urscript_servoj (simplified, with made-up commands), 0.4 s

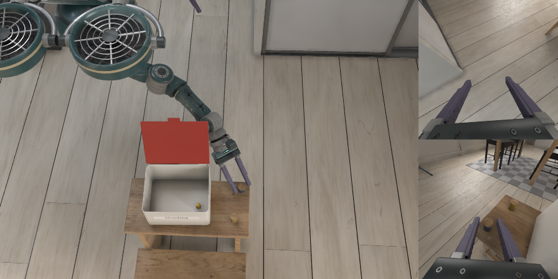R joints 73 6 88 37 -101 -27 -150, 521 -535 532, 45 -68 -58, -84 -54 0, 40. L joints -14 57 15 109 -108 69 -19, 341 329 482, 46 -28 -84, -44 -89 5, 80. Torso joints 160. Camera 505 -1134 1906, -6 49 -87, 100 6 -4
right: servoj([1.2781, 0.0999, 1.5404, 0.6452, -1.7690, -0.4704, -2.6222])
right: rq_move(129)
left: servoj([-0.2409, 0.9929, 0.2625, 1.9092, -1.8839, 1.2049, -0.3229])
left: rq_move(0)
set_torso([0.160])

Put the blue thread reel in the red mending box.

right: servoj([1.2797, 0.1129, 1.5545, 0.6300, -1.7573, -0.4724, -2.6474])
right: rq_move(142)
